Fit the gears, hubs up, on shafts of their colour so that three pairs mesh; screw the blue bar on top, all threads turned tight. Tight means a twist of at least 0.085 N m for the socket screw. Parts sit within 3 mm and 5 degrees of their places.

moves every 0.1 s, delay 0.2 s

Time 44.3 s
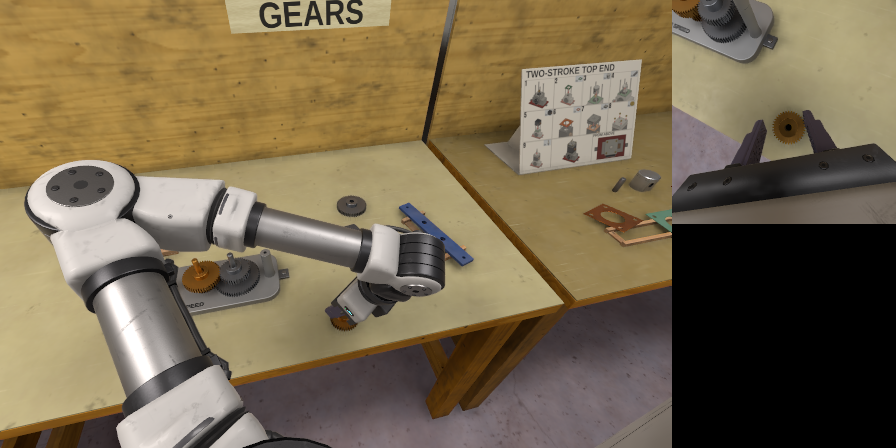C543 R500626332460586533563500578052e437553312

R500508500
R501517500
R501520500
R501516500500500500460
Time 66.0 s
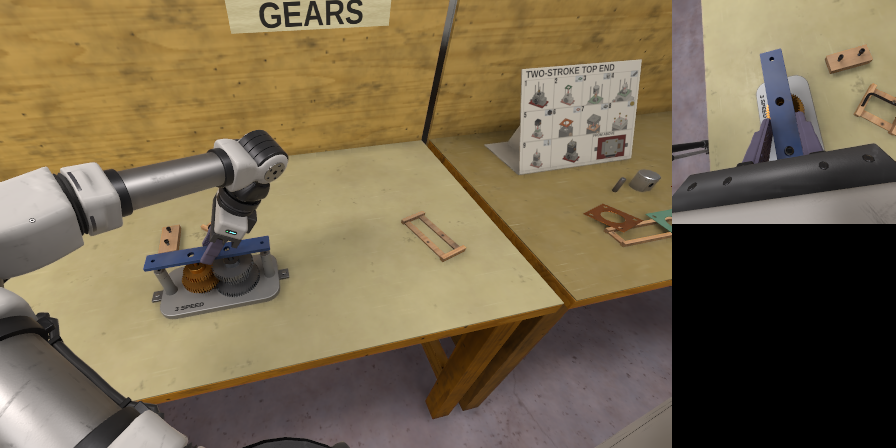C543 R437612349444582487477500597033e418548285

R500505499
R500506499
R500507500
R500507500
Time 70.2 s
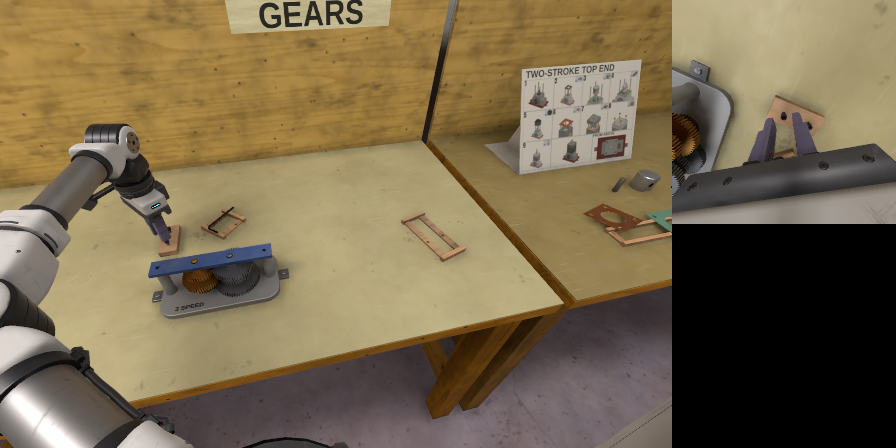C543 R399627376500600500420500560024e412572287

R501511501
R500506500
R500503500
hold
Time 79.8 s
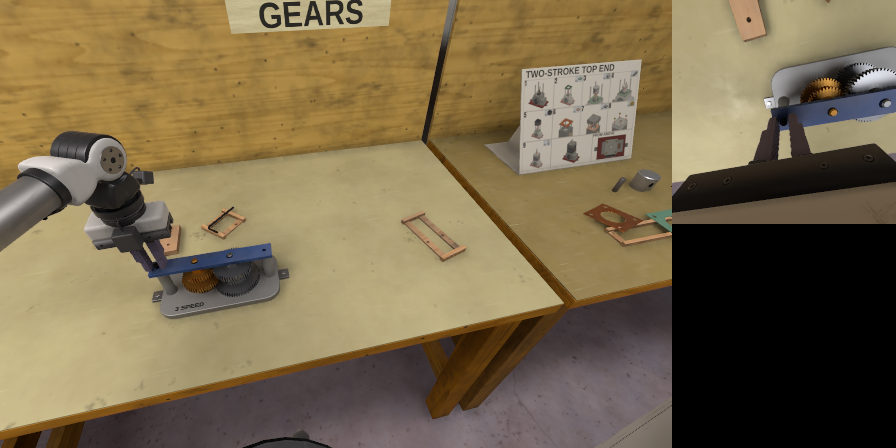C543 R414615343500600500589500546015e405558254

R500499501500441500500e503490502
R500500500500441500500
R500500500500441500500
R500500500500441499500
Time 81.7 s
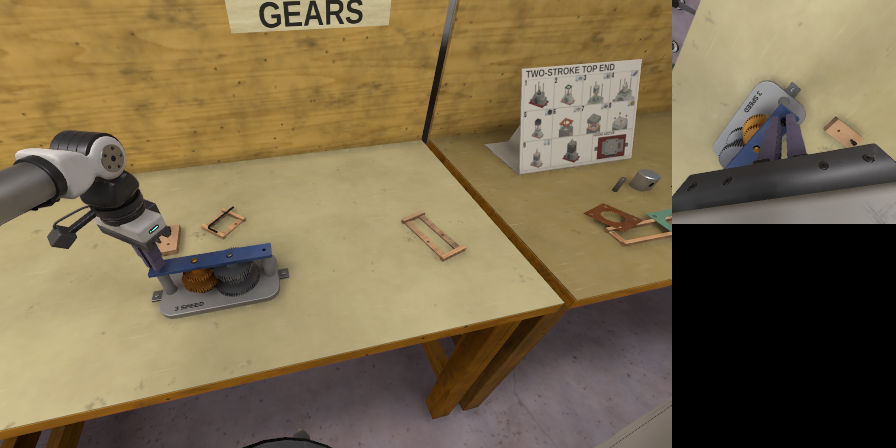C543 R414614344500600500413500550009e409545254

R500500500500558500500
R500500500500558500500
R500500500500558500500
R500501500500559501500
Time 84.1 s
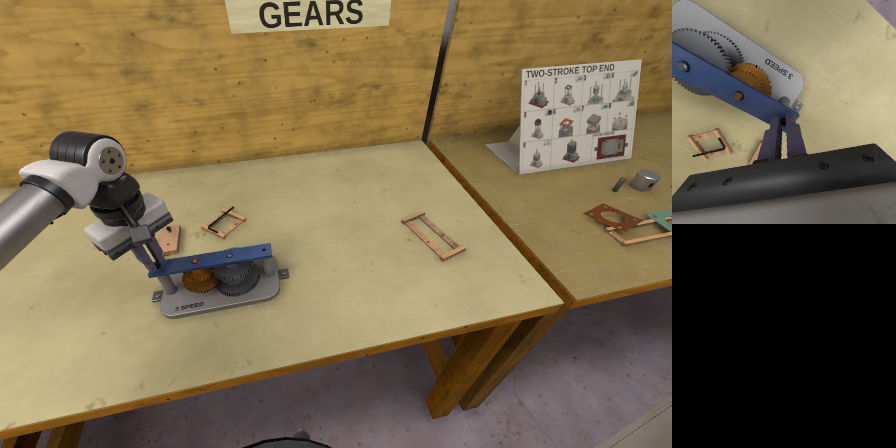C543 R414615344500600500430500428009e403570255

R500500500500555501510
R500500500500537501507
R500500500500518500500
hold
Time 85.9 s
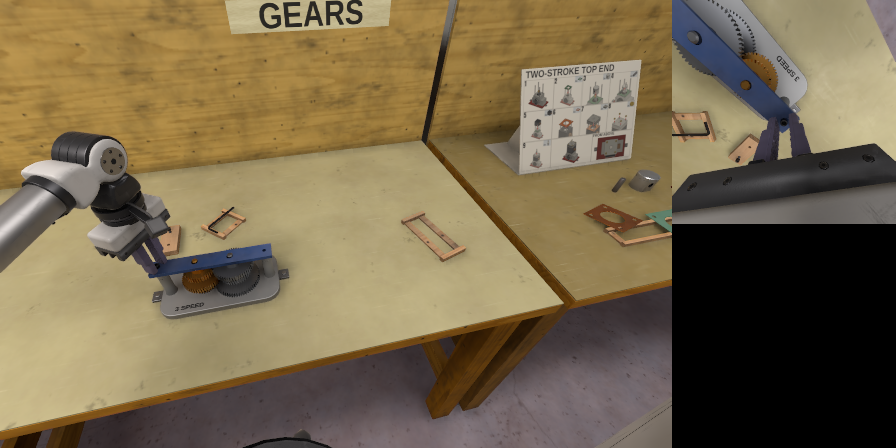C543 R414615343500600500481500402016e403569255

R500500500501441500500
R500500500501441500500
R500500500500442500500
R500500501500442500500
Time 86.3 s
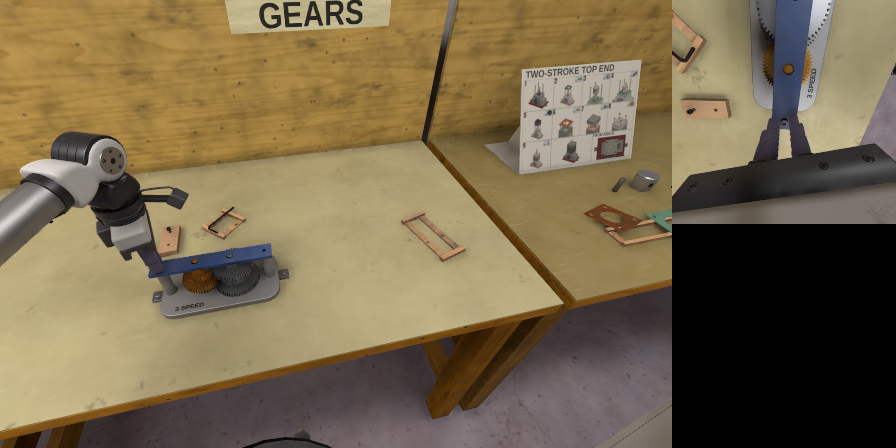C543 R414615343500600500568500426016e404565254

R500500501500442500500
R500500500500441499500
R500500500501441499500
R499500500501441500500
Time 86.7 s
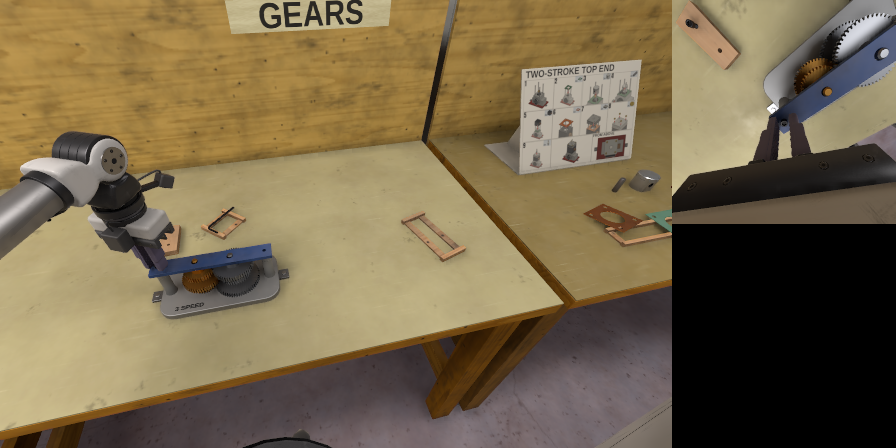C543 R414615344500600500600500499016e404562255

R500500499500442500500
R500500500500442500500
R500500500500441500500
R500500500500441500500
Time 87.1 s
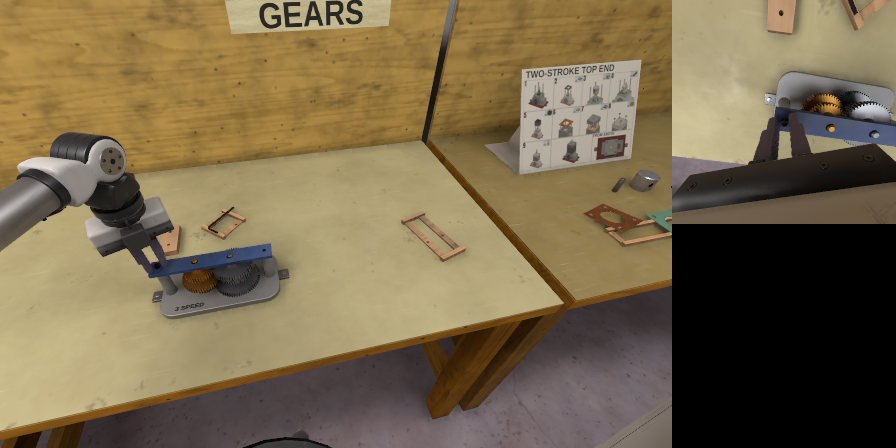C543 R414615344500600500568500573016e405557254

R500500500500442499500
R500499501500442500500
R500500500500441500500
R500500500500441500500
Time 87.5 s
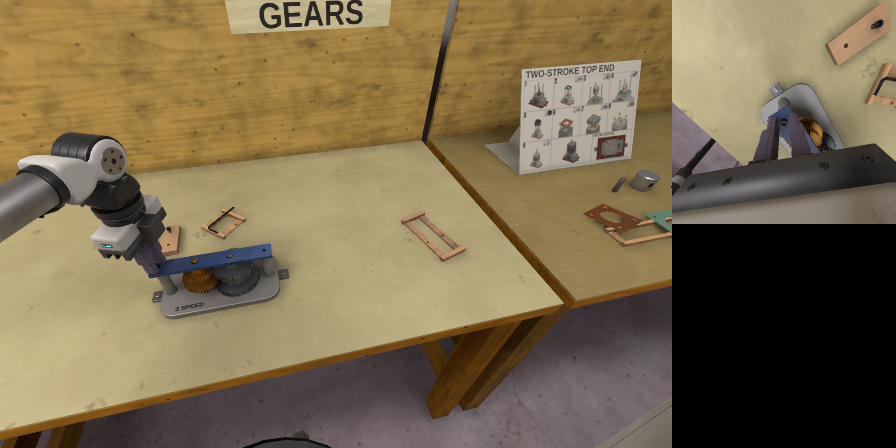C543 R414615344500600500492500600016e407552254

R500500499500442499500e504489500
R500499500501445500485
R500500500500463500500
R500500500500483500500
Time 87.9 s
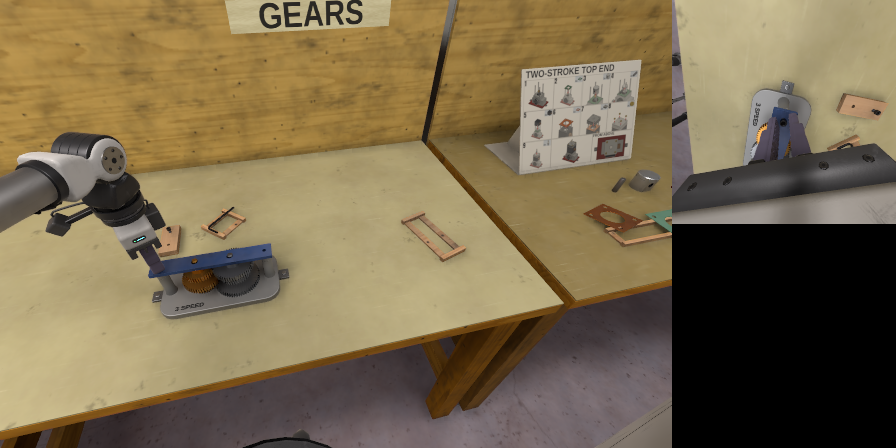C543 R414615344500600500421500562016e409546254

R500500500500495500500
hold
hold
hold
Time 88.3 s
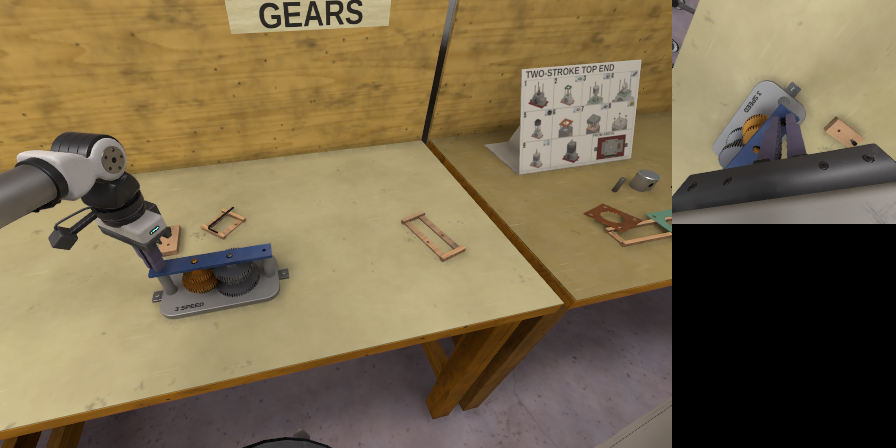C543 R414615344500600500408500540008e409545255

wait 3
R499500500
hold
hold
R499500500500523500500
R499500500500546500500
R499500500500558500500
R499500500500559500500
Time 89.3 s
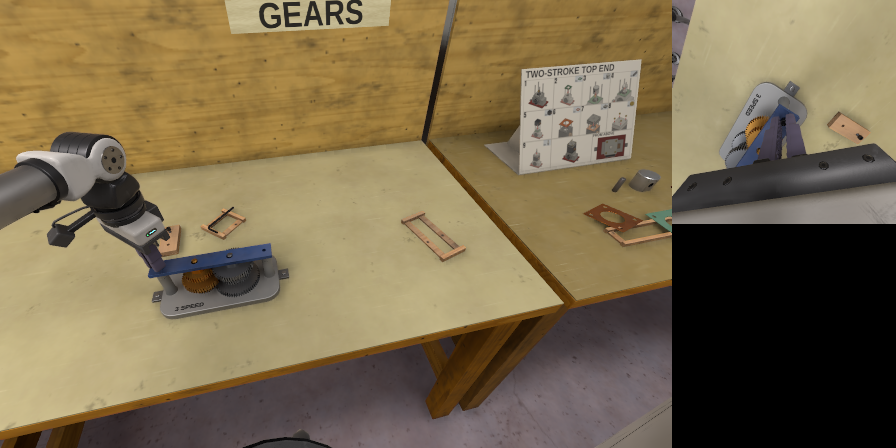C543 R414615344500600500425500566008e408547254

R499500500500559500500
R499500500500559501500e495517499
R499500500500559501500
R499500500500559501500
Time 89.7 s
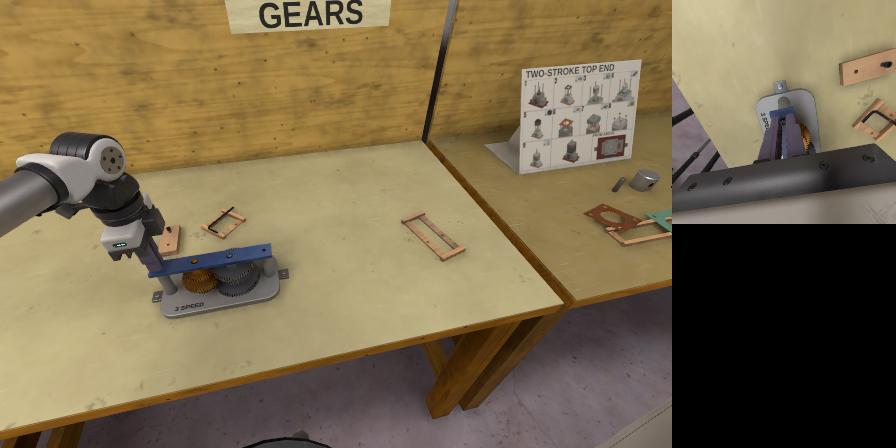C543 R414615344500600500497500600008e406553254

R499500500500559501500
R499500500500559501500
R499500500500559501500
R499500500500559501500
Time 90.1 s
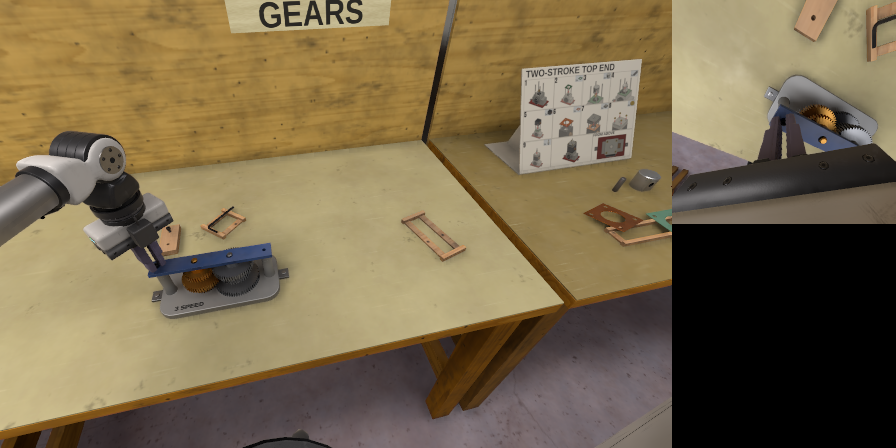C543 R414615343500600500572500569008e405558254

R499500500500559501500
R499500500500559501500
R499500500500558501500
R499500500500558501500
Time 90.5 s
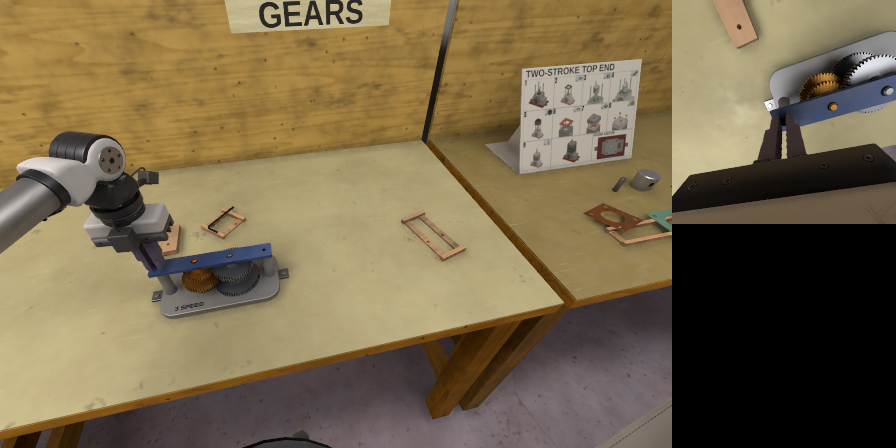C543 R414615343500600500600500493008e404562254

R499500500500559501500
R499500500500559501500
R499500500500559501500e499510503
R500500500500558501500
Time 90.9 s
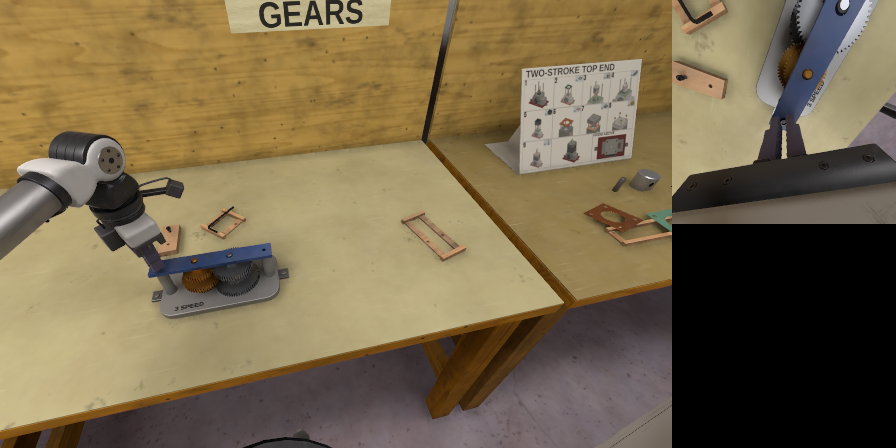C543 R414615343500600500563500422008e404565254

R500500500500558501500
R500500500500559501500
R499500500500559500500
R499500500500559500500
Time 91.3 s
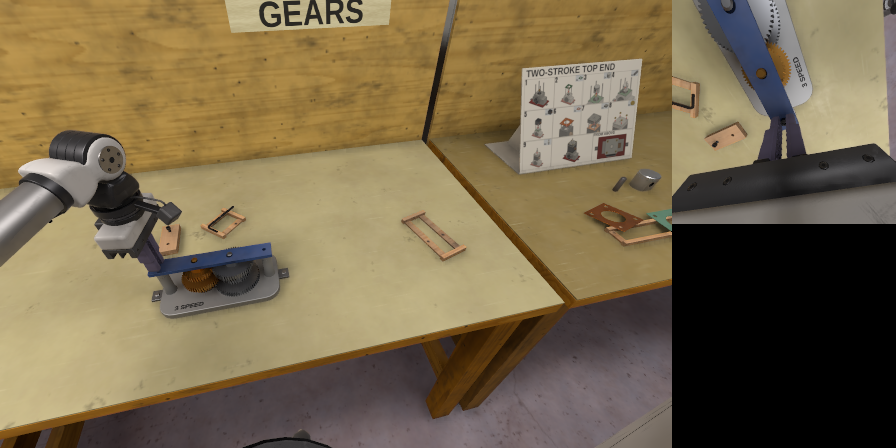C543 R414615344500600500485500401008e403568255

R499500500500558500500
R500500500500558501500
R500500500500559501500
R500500500500556500510
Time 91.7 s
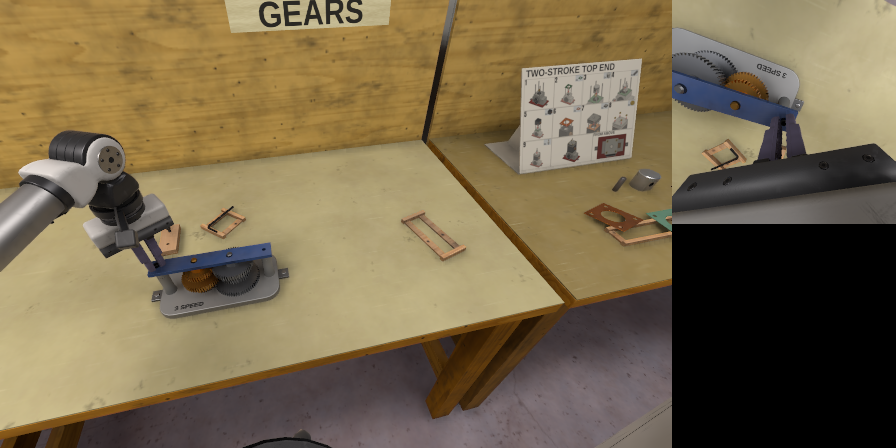C543 R414615344500600500417500444008e403570255

R499500500500537500507
R499500500500517501500
hold
R501500500500501500500
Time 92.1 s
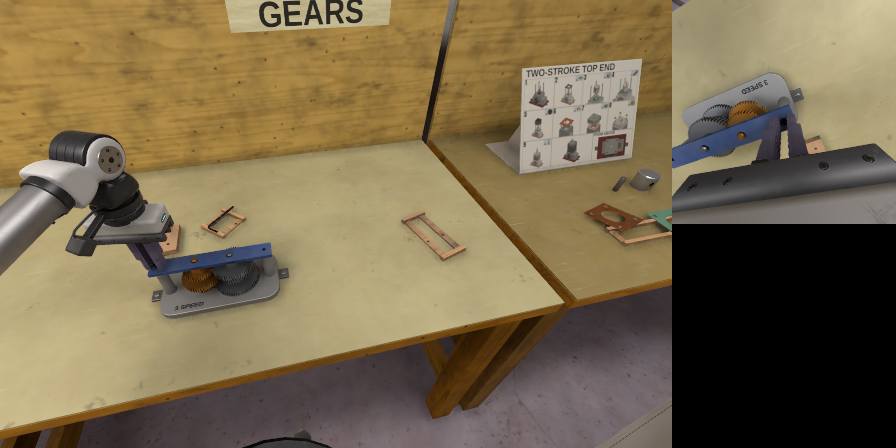C543 R414615344500600500400500496018e403571256

hold
hold
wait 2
R500501500500477500500
R500501500500454500500
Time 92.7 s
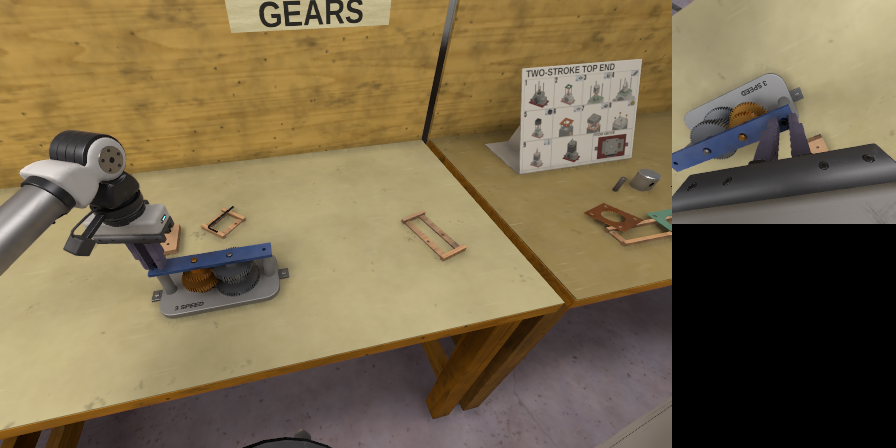C543 R414615344500600500400500497015e403571256

R500500500500442500500e500498499
R500499500500442500500
R500499500500442500500
R500500500500441500500
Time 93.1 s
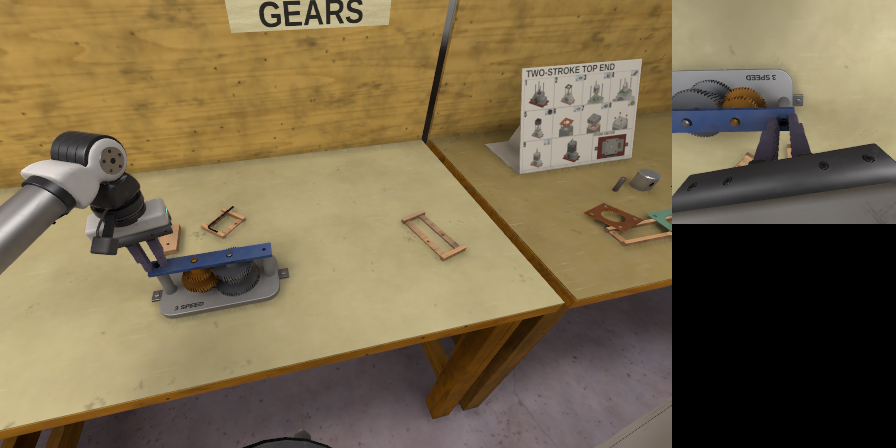C543 R414615344500600500420500439015e403570255

R500500500501441499500
R500500500501441499500
R499500500500442500500
R500500500500442500500
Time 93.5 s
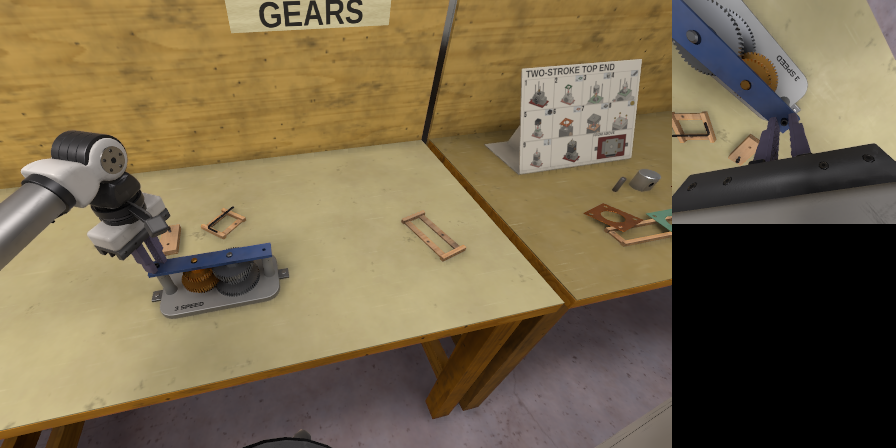C543 R414615344500600500491500400015e403568255

R500500500500441500500
R500500499500441500500
R500500500500441500500e500497498
R500500500501442500500
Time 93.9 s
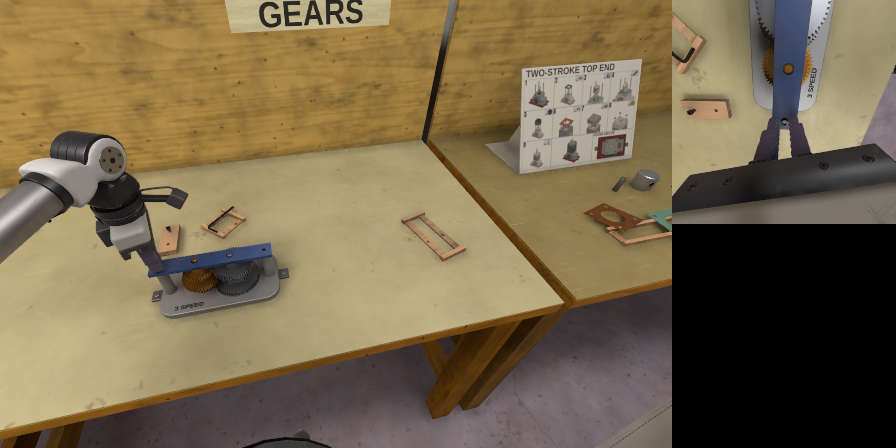C543 R414615343500600500567500426015e404564255

R500500500501442500500
R500500500500441500500
R500500500500441499500
R500500501500441499500
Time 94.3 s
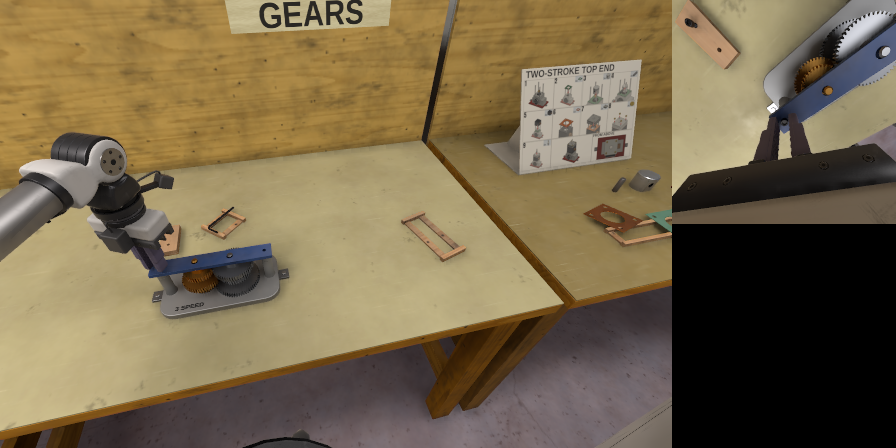C543 R414615343499600500600501499015e404562254

R499500500500442500500
R500500500500442500500
R500500500500441500500
R500500500500441500500
